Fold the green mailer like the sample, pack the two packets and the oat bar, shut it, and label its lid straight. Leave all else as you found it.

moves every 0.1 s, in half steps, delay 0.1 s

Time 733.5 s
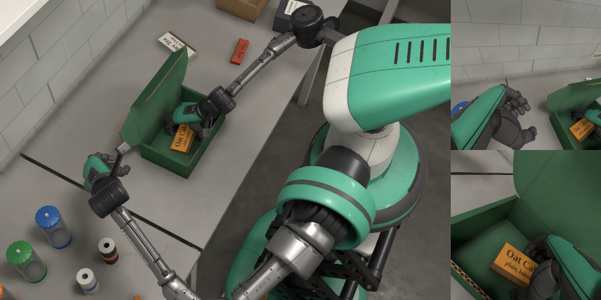C559 R489827458500600499404500527070t515505624i521589625m504591625r488589622l472590609e576759507 L452772398536576553589489455030t515476624i521431625m504431625r488430622l472428609e513758303

R500480500
R500440500m499499500
R504404498m500498500e501456515
R513394494m500497500e503450516
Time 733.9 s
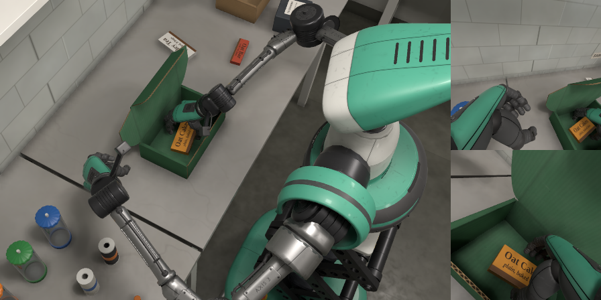C559 R489822458500600499404501527070t515505624i521589625m504591626r488589622l472590609e576757508 L452772398537576553588489455030t515476624i521431625m504431625r488430622l472428609e513758303

R527400487e508454516
R542406477e512464516
R555436498504494498500t500494500i500506500m500506499r500506500l500506498e529470524
R562476541508484498500t500493500i500507500m500507499r500507500l500507497e565480538
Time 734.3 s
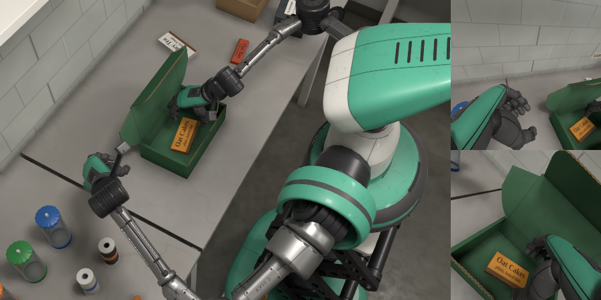C559 R494802455500600499404500527069t515505624i521589625m504588626r488589622l472590609e577748511 L452772398536576553588489455030t515476624i521431625m504431625r488430622l472428609e513757303

R565510580513474498500e599486548
R568524594513472500500e617490545
R566522595513470500500e619488534
R564522591513472498500e619486525
